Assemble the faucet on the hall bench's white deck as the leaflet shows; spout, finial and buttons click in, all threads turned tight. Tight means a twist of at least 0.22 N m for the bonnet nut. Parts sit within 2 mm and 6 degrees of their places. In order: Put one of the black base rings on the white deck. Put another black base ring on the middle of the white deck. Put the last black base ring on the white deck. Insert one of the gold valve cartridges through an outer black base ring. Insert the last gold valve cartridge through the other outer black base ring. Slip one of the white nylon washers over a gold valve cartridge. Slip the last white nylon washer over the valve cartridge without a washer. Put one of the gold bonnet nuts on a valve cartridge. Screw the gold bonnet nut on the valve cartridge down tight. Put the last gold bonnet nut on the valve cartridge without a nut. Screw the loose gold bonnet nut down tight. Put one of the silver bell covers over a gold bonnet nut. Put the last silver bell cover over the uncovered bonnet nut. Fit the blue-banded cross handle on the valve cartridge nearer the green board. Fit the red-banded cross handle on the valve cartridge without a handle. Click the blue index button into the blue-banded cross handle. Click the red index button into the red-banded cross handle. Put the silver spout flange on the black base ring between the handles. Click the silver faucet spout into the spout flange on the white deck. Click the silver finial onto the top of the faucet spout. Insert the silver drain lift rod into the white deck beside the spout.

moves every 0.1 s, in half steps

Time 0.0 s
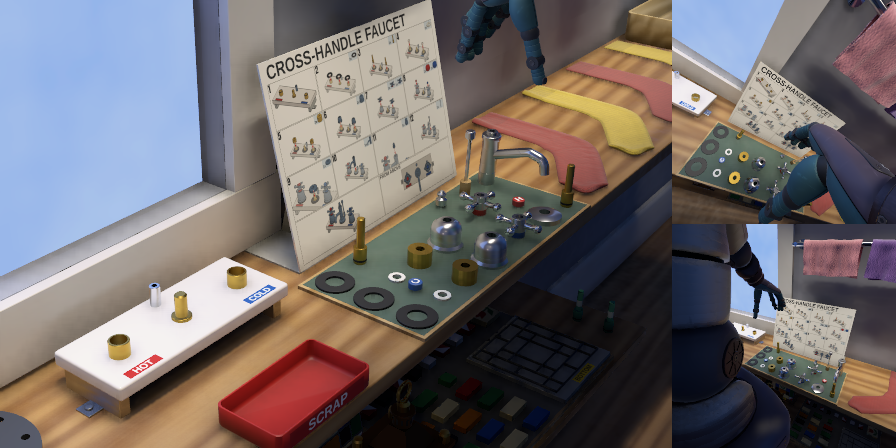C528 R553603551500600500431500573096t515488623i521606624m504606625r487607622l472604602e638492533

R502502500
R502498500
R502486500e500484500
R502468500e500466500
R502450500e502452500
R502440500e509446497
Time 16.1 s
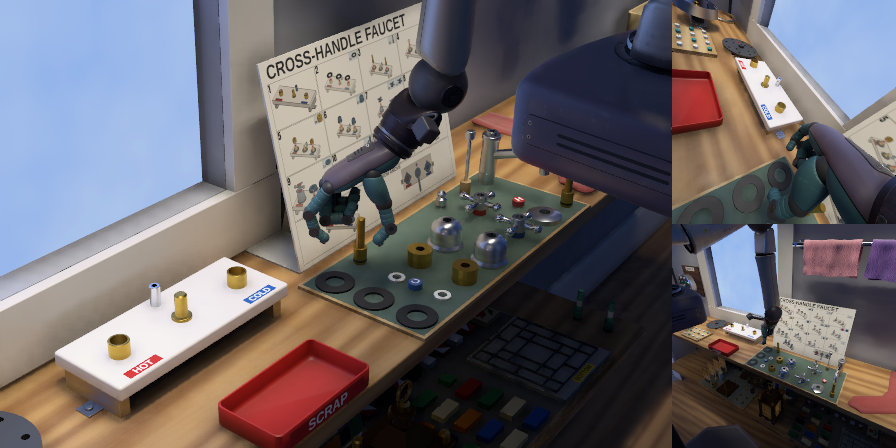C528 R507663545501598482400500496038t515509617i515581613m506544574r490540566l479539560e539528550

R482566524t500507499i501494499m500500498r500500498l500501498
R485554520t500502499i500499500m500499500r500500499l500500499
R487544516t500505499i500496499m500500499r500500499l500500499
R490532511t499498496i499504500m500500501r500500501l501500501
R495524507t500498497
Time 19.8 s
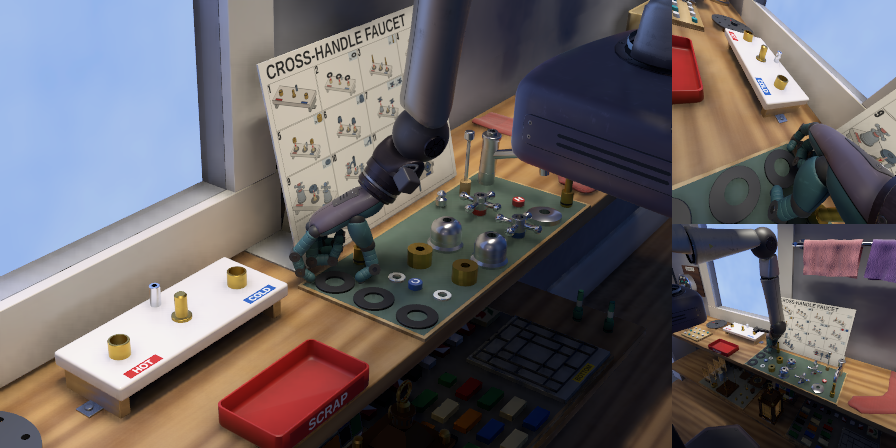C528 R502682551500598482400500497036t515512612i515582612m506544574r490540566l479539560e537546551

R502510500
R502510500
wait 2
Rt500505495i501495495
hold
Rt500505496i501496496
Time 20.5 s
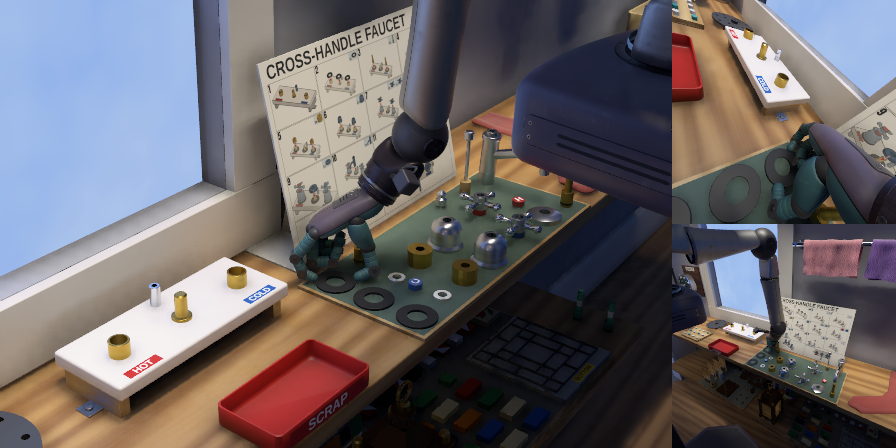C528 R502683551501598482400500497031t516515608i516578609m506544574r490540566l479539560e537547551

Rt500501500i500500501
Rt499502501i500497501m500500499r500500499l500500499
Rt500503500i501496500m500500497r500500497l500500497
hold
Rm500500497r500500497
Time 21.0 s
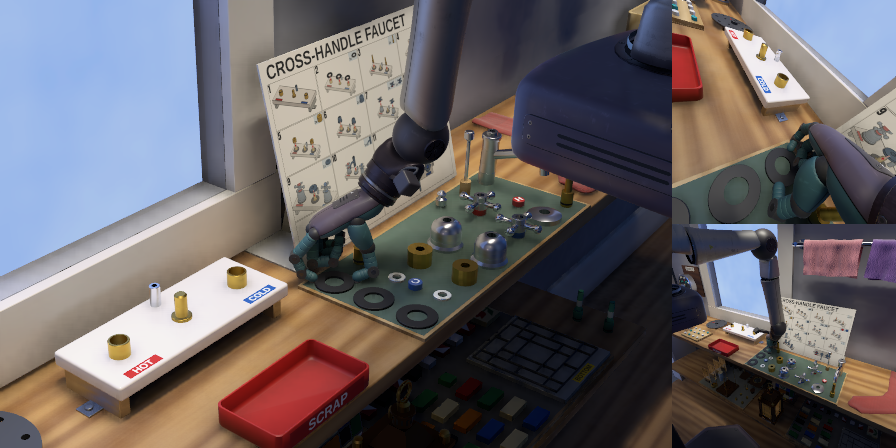C528 R502683551500598482400499497031t516516608i516578609m506544571r490540563l479539557e537547551

Ri500496499m500500497r500500497l500500498
Rm500500497
Rm500500497r500501498l500501498
hold
hold
R500498498
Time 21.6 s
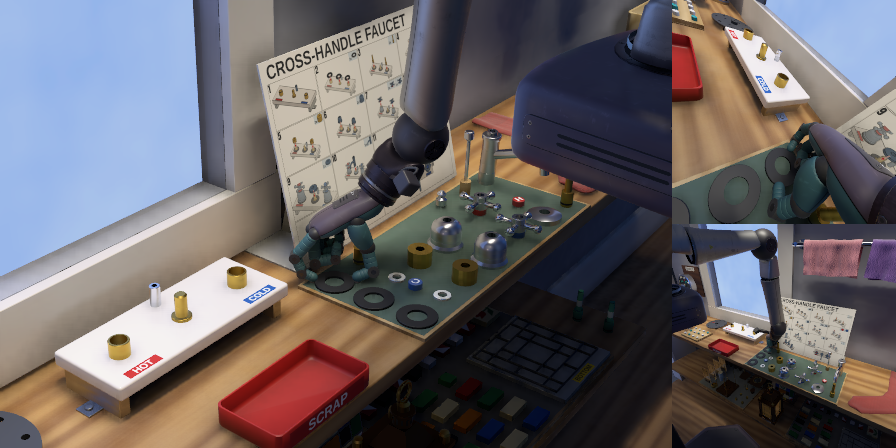C528 R502683551500598482400499497031t516515608i516578609m506544567r490541560l478540555e537547551

R503494496
R505488495
R508480485500502500500t500505499i500497499m500500499r500501498l500500499
R510470473500504500500t501505499i501496499m500500498l500501498
R496458459500506500500t501506499i501495499r500501498
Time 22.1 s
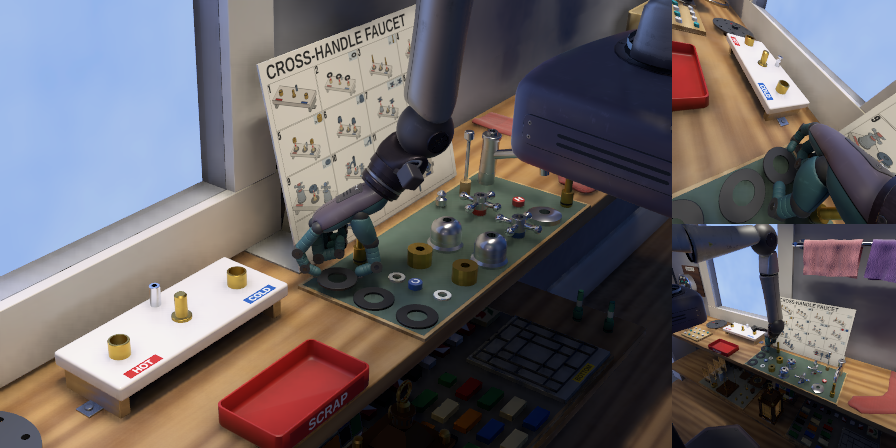C528 R503679548500598483400499498029t516516608i516577608m506544566r490542559l478541553e538544552

R472446447500508500500m500501498r500501498l500501498
R443440436500510500500m500501498
R421440433500512500500r499501498
R409446437500512500500
R402454444500512500500
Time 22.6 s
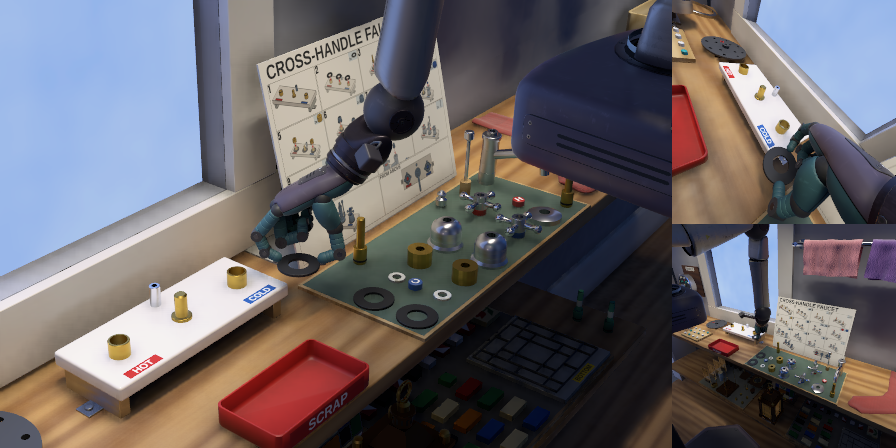C528 R488666535498598483400500507030t516516608i516577609m506545564r490543556l478542552e532531545

R405466459500510500500
R413482474500510500500
R429498491500510500500
R449510502
R469514507
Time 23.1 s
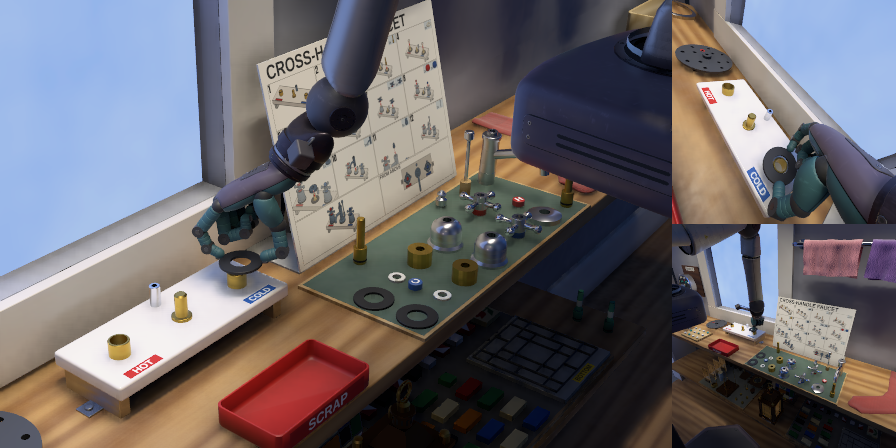C528 R471664531498598483401500514030t516516608i516577609m506545564r489543556l478542552e525529538

R485514506
R495510503
hold
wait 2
R504502501500500502500
R506504503497500504500
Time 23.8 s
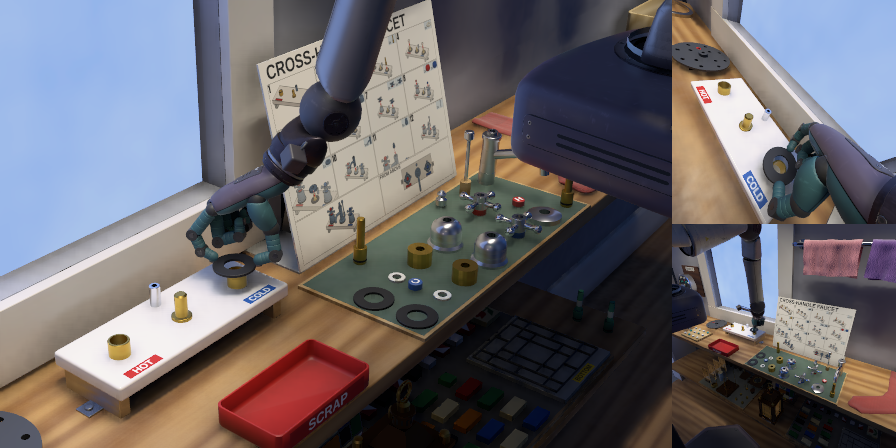C528 R470665532497598483401500514030t516516608i516577609m506545564r489543556l478542552e524531539

R505508505
R503512505
R502512502
R502510500
hold
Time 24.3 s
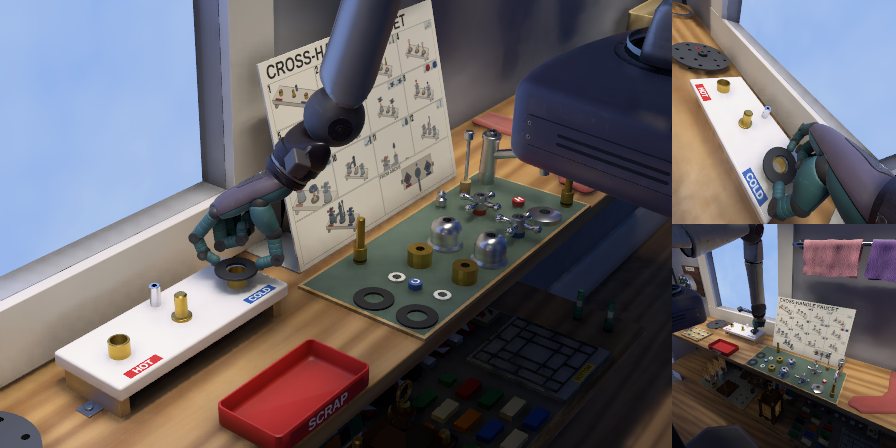C528 R470667533496598481401499514030t516516608i516577609m506545564r489543556l478542552e525534540

R502506498
hold
hold
hold
R502500498502500500500
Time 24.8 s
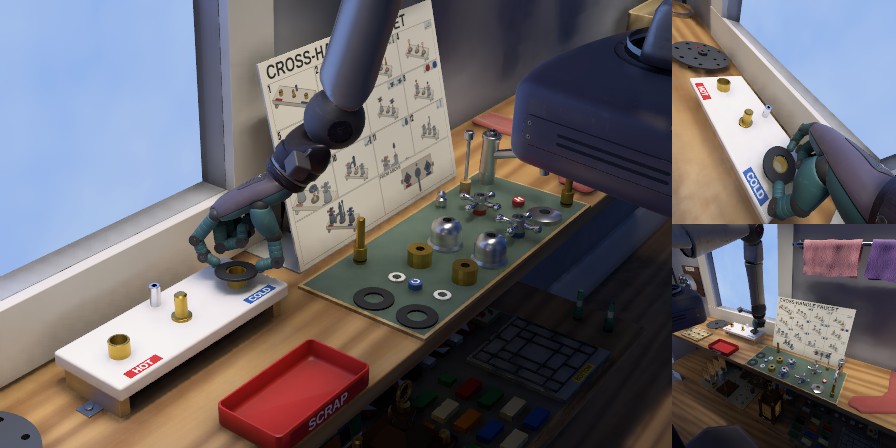C528 R471668533496598482401499514030t516517608i516577609m506545564r489543556l478542552e525534540

R502500498510500500500
R503500496518500499500
R500502498516500499500
hold
R502504500
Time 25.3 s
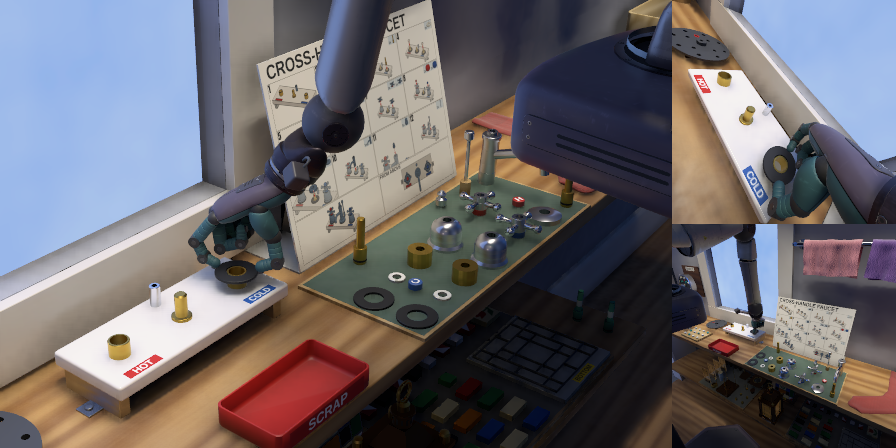C528 R471668533497599490401498514030t516517608i516577609m506545564r489543556l478542552e519532533

hold
R502502498
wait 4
R502504500
R502508500
R502512500
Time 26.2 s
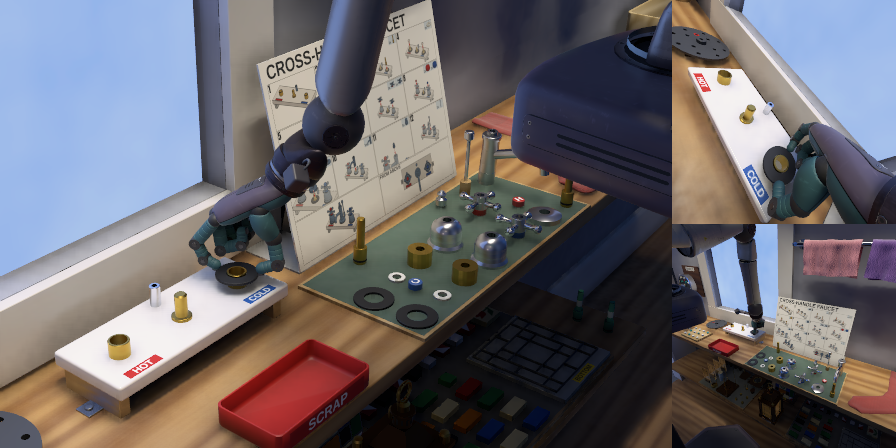C528 R471669533497599490401498514030t516517608i516577609m506545564r489543556l478542552e519533533

R502514500
R502514500
R502516498
R502514498
R502512498
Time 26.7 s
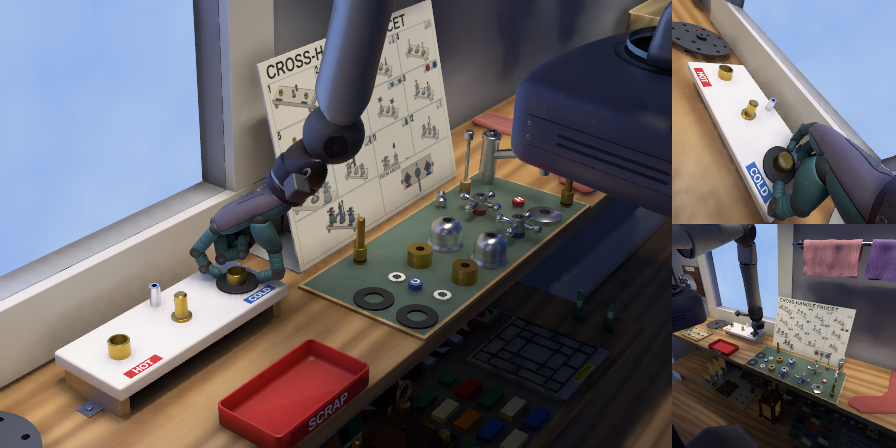C528 R471672532497599490401498514029t516517608i516577609m506545564r489543556l478542552e518536533

R500506500
hold
R502500500
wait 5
Rt501504499i500497499m500500499
Rt500501500i500499500m500500499
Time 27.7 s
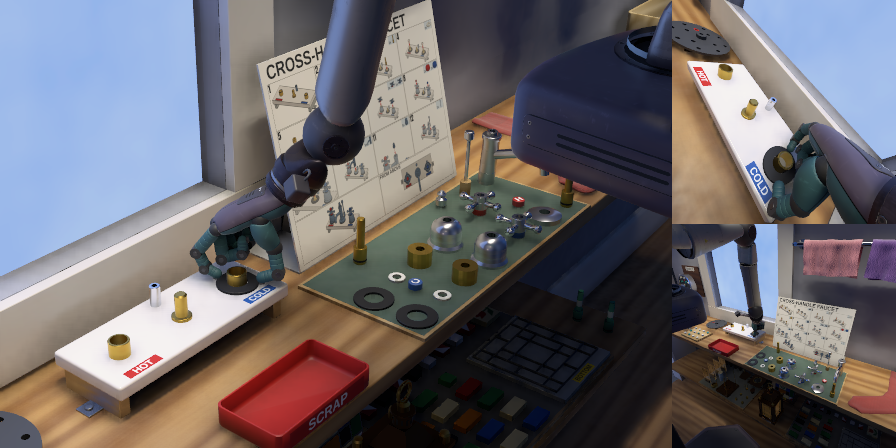C528 R471672533497599490401498514030t517517608i516577609m506545563r489543556l478542552e518536533

Rt500498502i500501502m500500501
Rt499498502i500502504m500500501
Rt499498504
Rt500499502
Rt500499502
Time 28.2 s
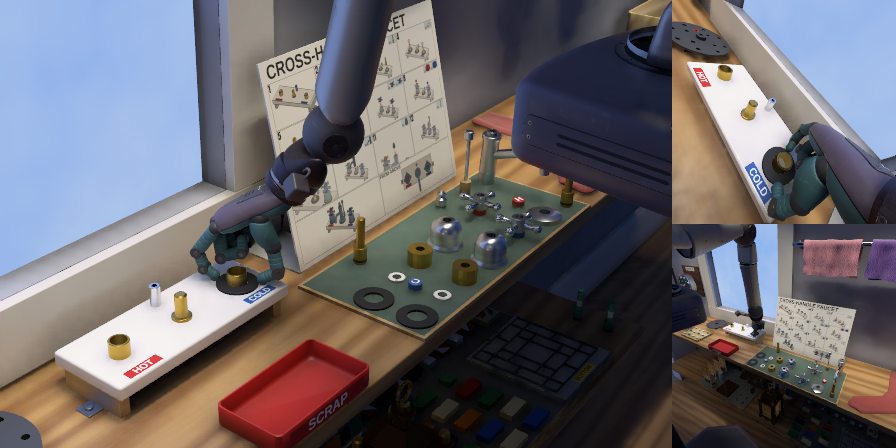C528 R471672533497599490401498514032t516515611i516579612m506545564r489543556l478542552e518536533

R502502498
R502498498t500498502
R502490498
R504480499t500497501
R510466502t499499500i499501500m500499502r500499502l500500501
R522458503t499499499i499502500m500499505r500499504
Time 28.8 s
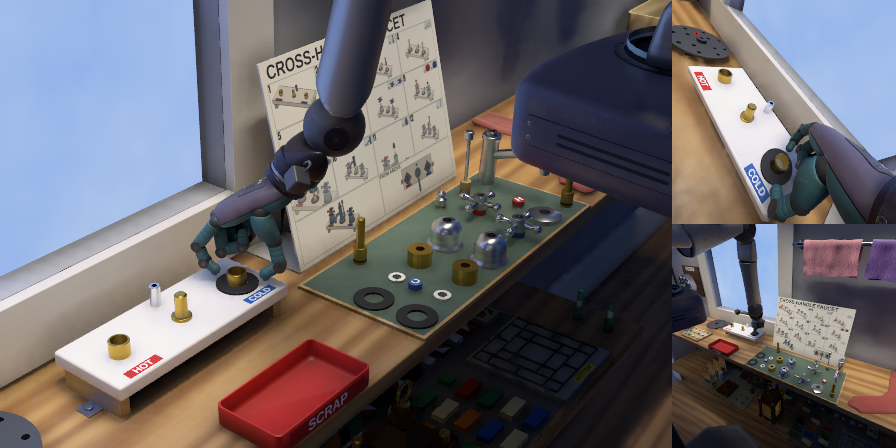C528 R471669533497599490401498514034t516513612i516579613m506545564r489543556l478542552e519533533

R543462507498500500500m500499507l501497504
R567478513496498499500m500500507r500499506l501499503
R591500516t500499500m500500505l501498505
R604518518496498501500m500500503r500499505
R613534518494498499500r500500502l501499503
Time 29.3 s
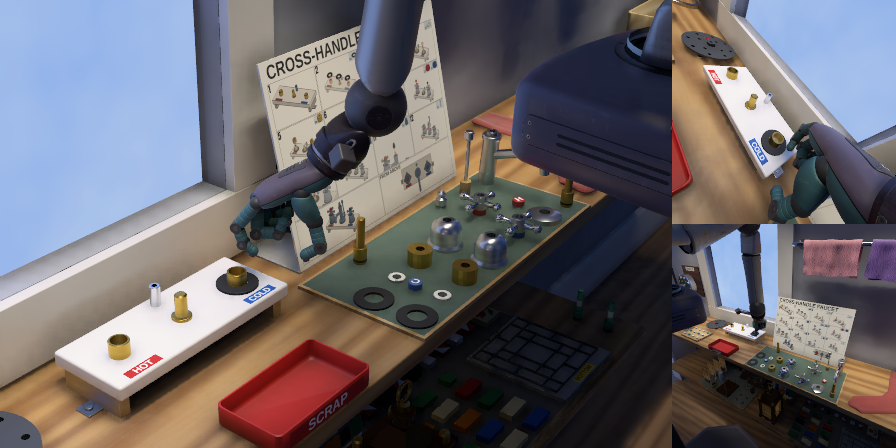C528 R486665535497599489401499513035t515512612i515581613m506544573r490541564l478539558e526528539

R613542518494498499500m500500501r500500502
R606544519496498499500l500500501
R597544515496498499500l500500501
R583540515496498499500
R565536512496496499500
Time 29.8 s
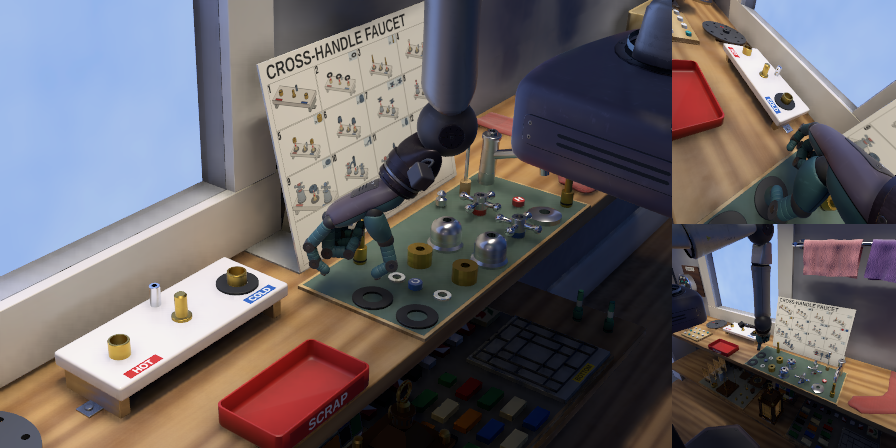C528 R509674539498599485401499511036t515512612i515581612m506544574r490541566l478539559e536536549

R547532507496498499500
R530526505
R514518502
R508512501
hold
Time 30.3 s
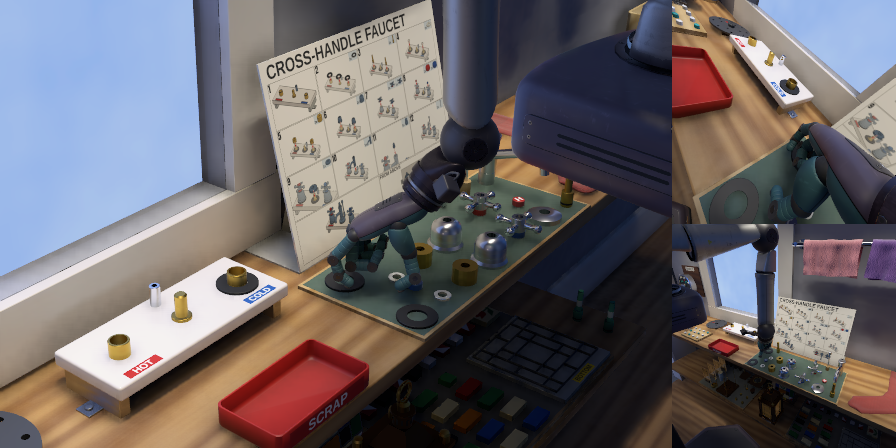C528 R515679540498599483401500510036t515512612i515581612m506544574r490541566l479539560e540542552

R502504500
hold
hold
R495500503500496500500
R490500513500494500500
R478500525500490500500
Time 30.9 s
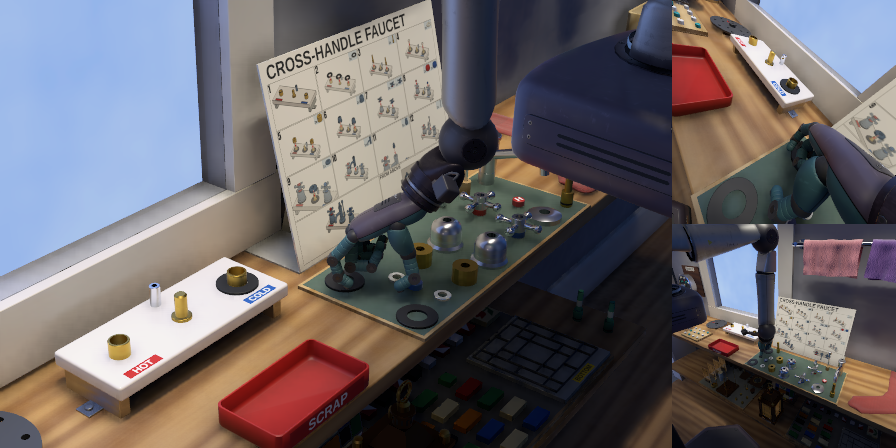C528 R515679541498599483400500509036t515512612i515581612m506544574r490541566l479539560e539542552

R468502535500486500500
R463500541500484500500
R465500541500484500500
R470500534500488500500
R478502525500492500500
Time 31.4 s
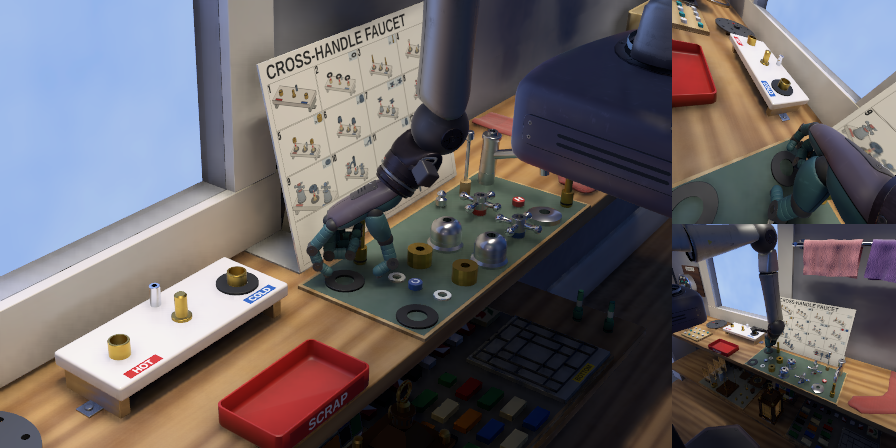C528 R507679549500599483400500498036t515512612i515581612m506544574r490541566l479539560e537542551

R486502514
R493502509500498500500
hold
hold
hold
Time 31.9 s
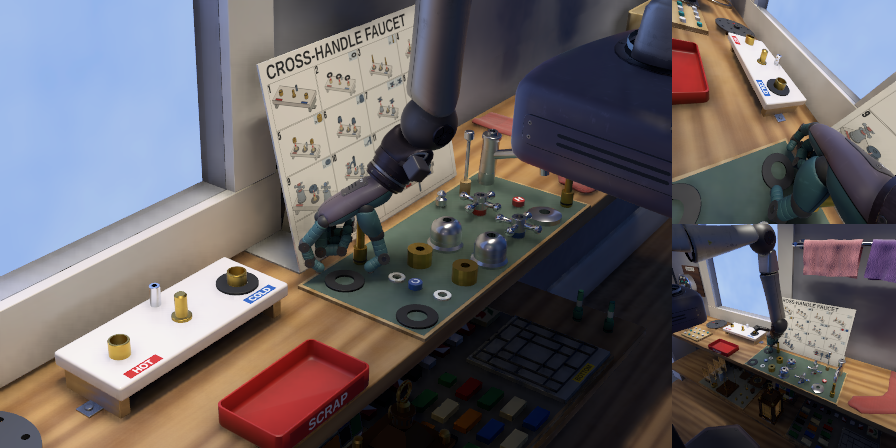C528 R505679552501598483400500496036t515512612i515581612m506544574r490541566l479539560e536543550

R502508500
R502516500
R502522500500500502500
R502524500
R500518500
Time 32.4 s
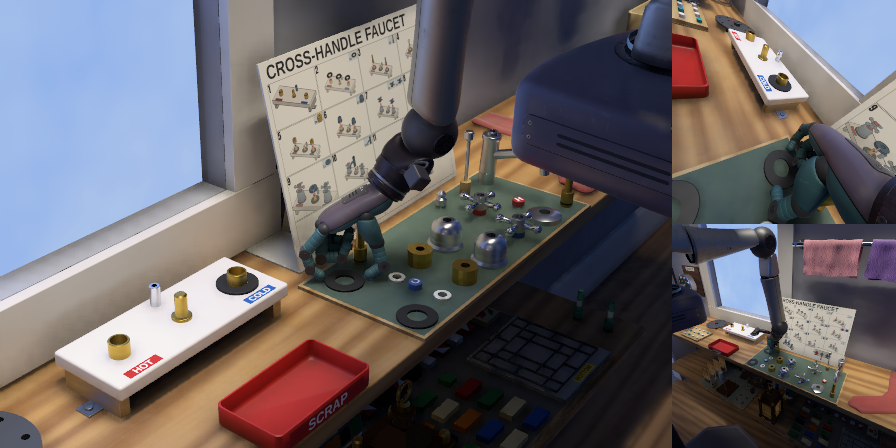C528 R505682552500598482400500496036t515512612i515581612m506544574r490541566l479539560e536546551

R500514500
hold
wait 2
Rt500505496i501496495
hold
Ri501496496
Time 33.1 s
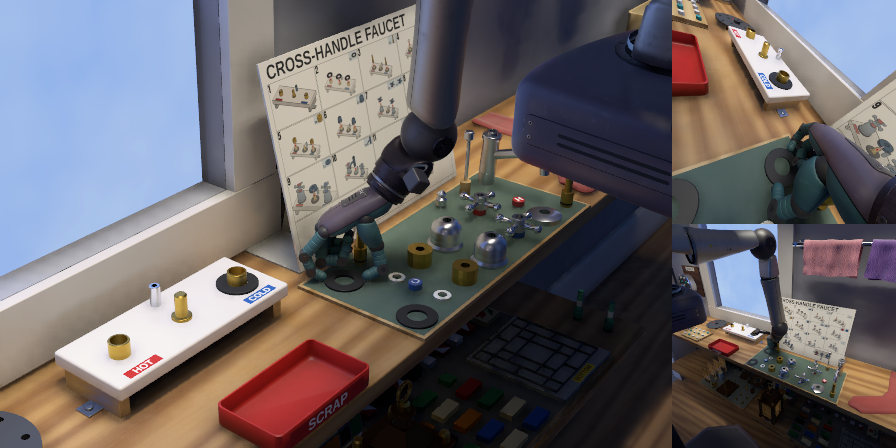C528 R505683552501598482400500496031t516515608i516578609m506544574r490541566l479539560e536547551

Rt499500501i500499500
Rt499502501i500496500m500500499r500500498l500500499
Rm500500497r500500497l501500498
R502502498t500503500i501496499l501500497
Rm500500497r500500497
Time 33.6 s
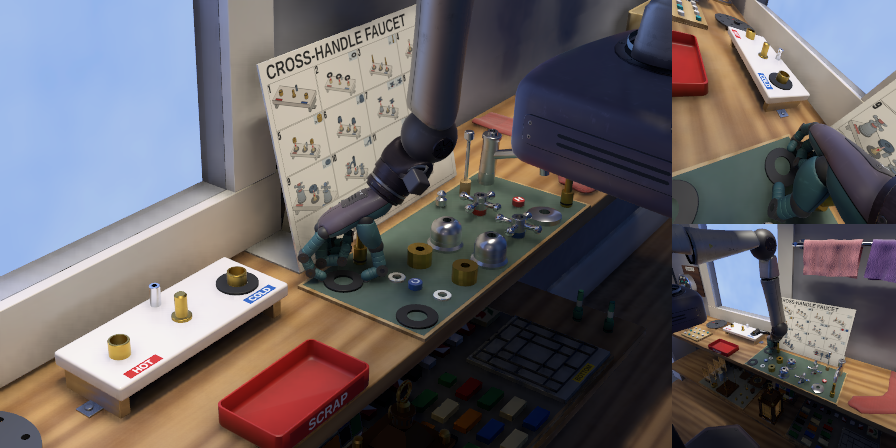C528 R505683552500598482400499496030t516515608i516578608m506544572r490541564l479539558e536548551

Rm500500497r500500497l500501498
Rm500500497l500501498
Rm500500497r500501498
hold
hold
R502498500
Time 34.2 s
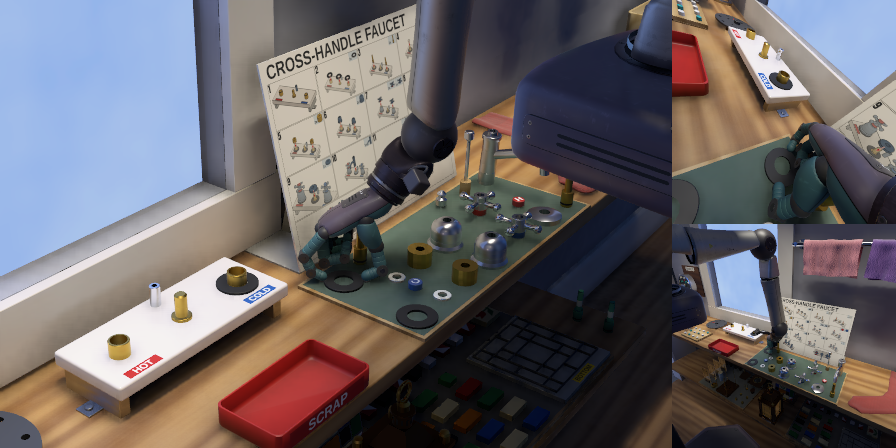C528 R505683552500598482400500496030t516515608i516578608m506544567r490541560l479540555e536547551

R502492500
R500486498t501504499i500496499r500500499l500501499
R497474495500506500500t501506498i500496499m500500499
R489462490500514500500i500495499m500501498r500501498l500501498
R478452482500524500500t501507497i501494498r500501498
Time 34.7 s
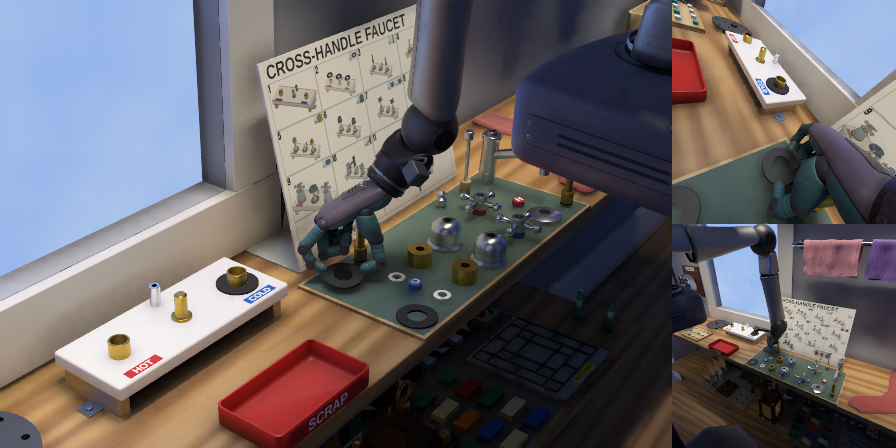C528 R505679551500598483400500499029t516516608i516577608m506544566r490542559l478541554e536543551

R466450470500532500500m500501498r500501497l500501498
R457454463500536500500m500500498
R452460456500538500500r500501498
R449468453500540500500
R449474451500540500500
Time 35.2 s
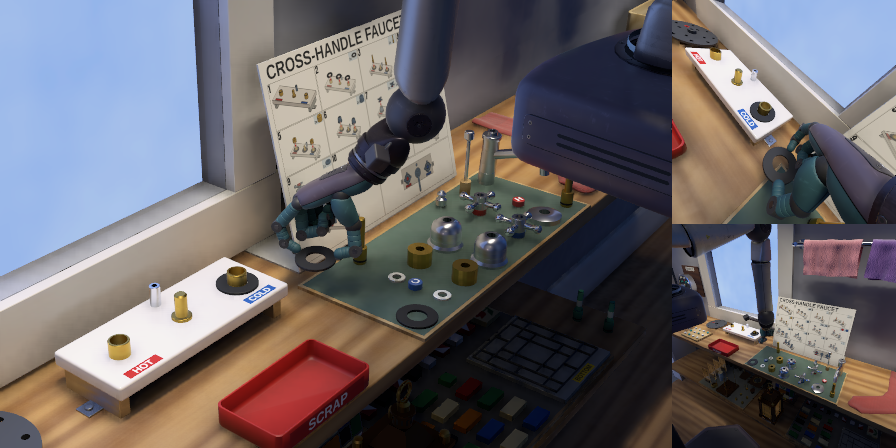C528 R495669544495598483403500526029t517517607i516578608m506545564r490543556l478542552e532532546

R447478451500540500500
R445480451500540500500
R443482451502540500500
R443484451502540500500
R443486451500542500500e431484396
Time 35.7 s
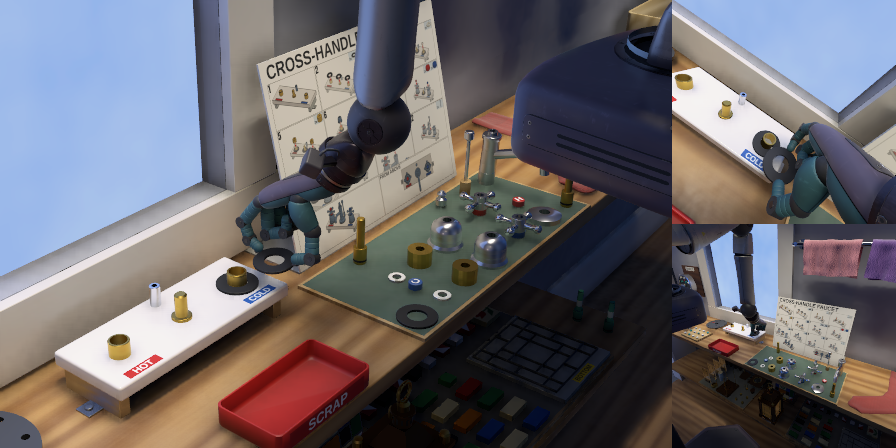C528 R482664533490598485416500554029t517517607i516578608m506545564r490543556l478542552e517527529

R443486451500542500500
R443488451500540500500t499505499i501492498m500501499l500500499
R443486453502540500500
R443486453502540500500
R441486450500540500500
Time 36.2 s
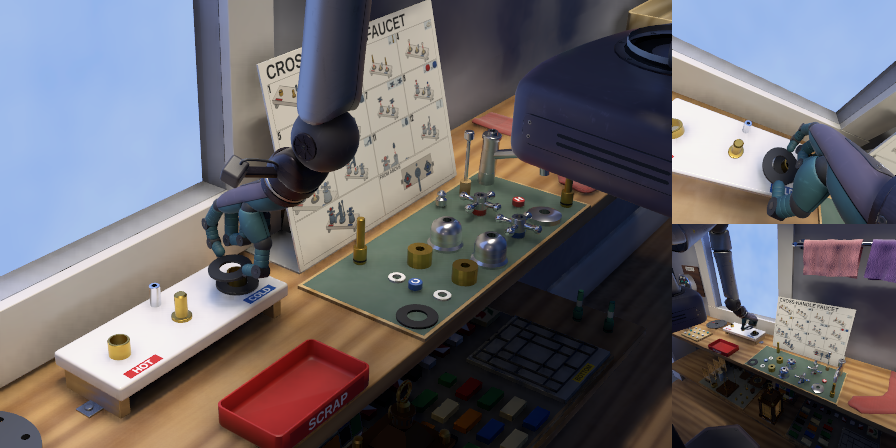C528 R469661522486598489436500577030t517517608i516577608m506545563r490543556l478542551e505524505

R443490451500540500500
R445492451500540500500
R452500456500534500500
R463506466500524500500
R477512478500514500500
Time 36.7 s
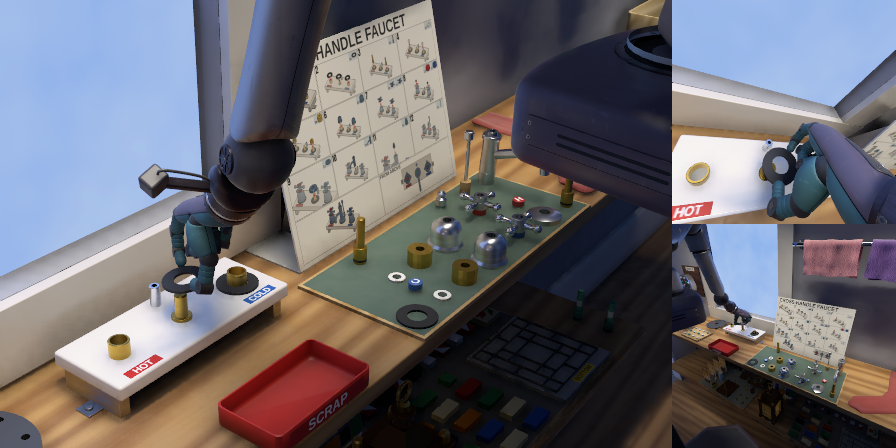C528 R457660512484598493459500591030t517516608i516577608m506545563r490543556l478542551e500526478

R489512490
R498510498
R502506500
hold
hold
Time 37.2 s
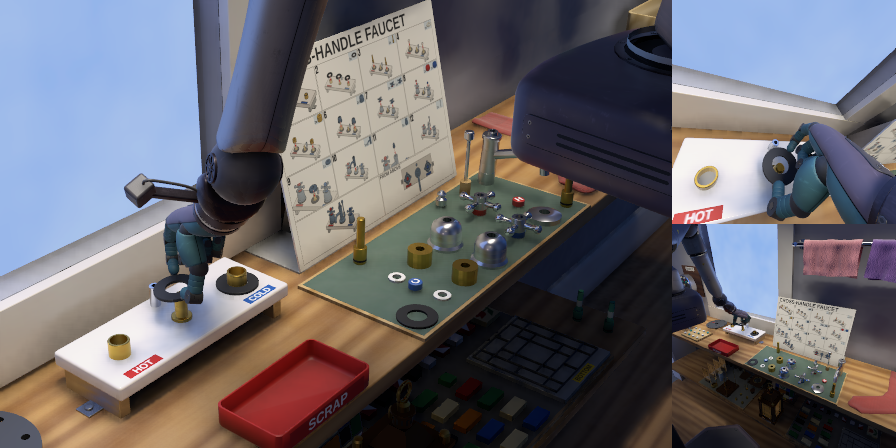C528 R455662511484598493462500592030t517516608i516577608m506545563r490543556l478542551e500528475

hold
R506504503499500506500
R511508506493500517500
R511510506491500521500
R508512503492500515500
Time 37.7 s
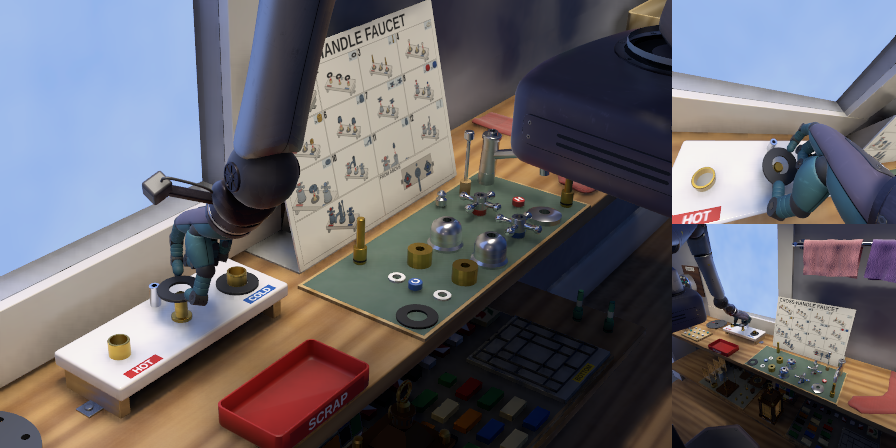C528 R456663512475596490462500592030t517516608i516577608m506545563r490543556l478542551e500529482

R502514498
R502514498
R502514498
R502514500500500502500
R502516500
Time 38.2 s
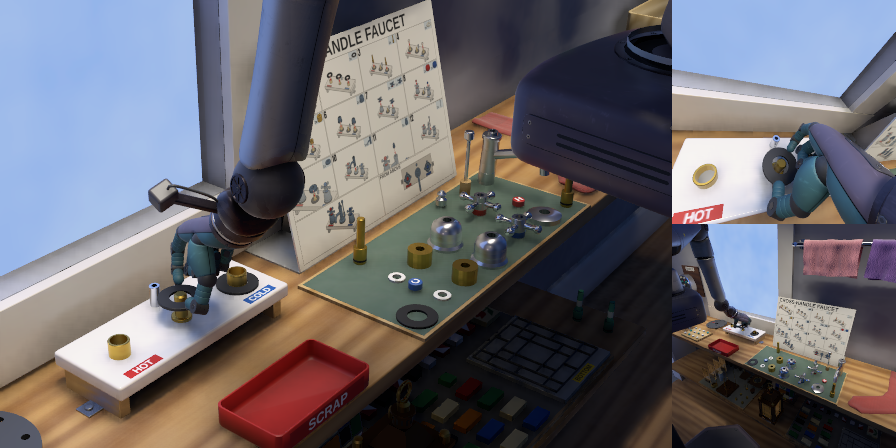C528 R456666511474596489462500592030t517516608i516577608m506545563r490543556l478542551e499531485

R502516502
R502514500
R502514500
R502514500
R502514500
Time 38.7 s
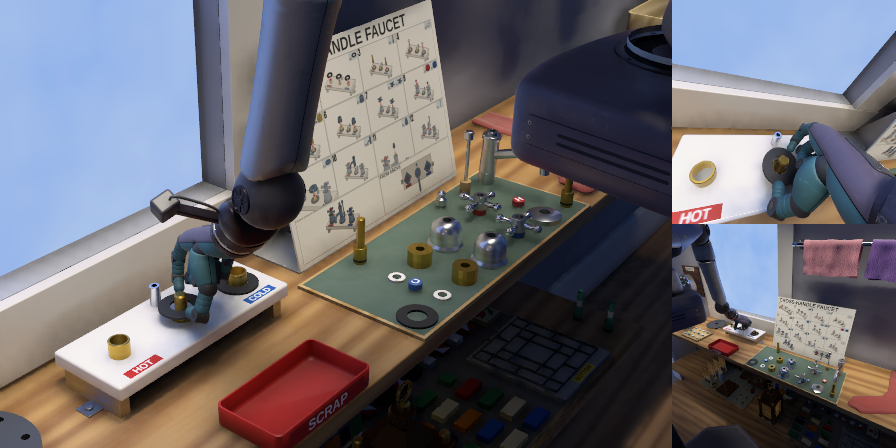C528 R456669512474596489462500592030t517516608i516577608m506545563r490543556l478542551e499535485

R502514500
R502514500
R502512500
R502508500
R502506500
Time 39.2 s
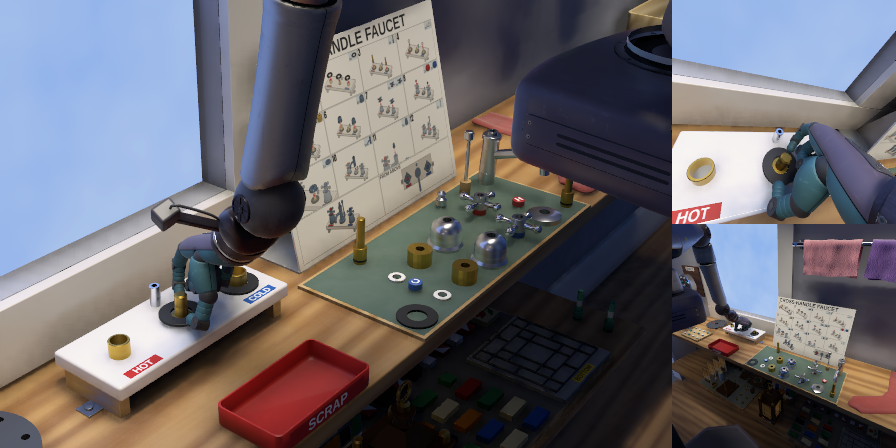C528 R456671512474596489462500592030t517516608i516577608m506545563r490543556l478542551e498537486

R502506500
R502506500
R502506498
R502506498
hold
hold
